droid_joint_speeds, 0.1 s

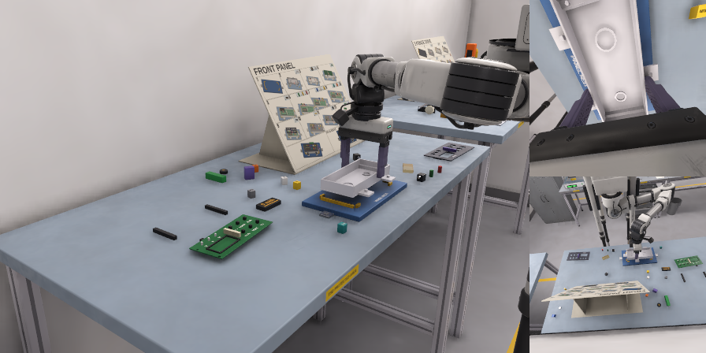R joints -97 98 84 142 80 86 46, 511 126 61, 0 -1 -100, 100 -2 0, 79. Torso joints 610. Base. Camera 57 1103 416, 57 -75 -34, -80 -60 0

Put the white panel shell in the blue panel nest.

[0.01, 0.01, 0.08, 0.05, 0.11, -0.03, -0.10, 0.37, 0.000, 0.000, 0.000, 0.00]
